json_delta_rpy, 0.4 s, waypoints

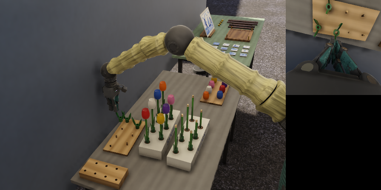R 793 -730 155, 0 0 -100, 49 87 0, 3. Base. Camera 619 574 1043, 1 -85 -53, -100 3 -5

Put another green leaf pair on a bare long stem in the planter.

{"arm": {"position": {"x": -53.6, "y": 11.0, "z": 137.1}, "rotation": {"roll": -0.1, "pitch": 0.5, "yaw": -24.2}, "grip": 0.00}}
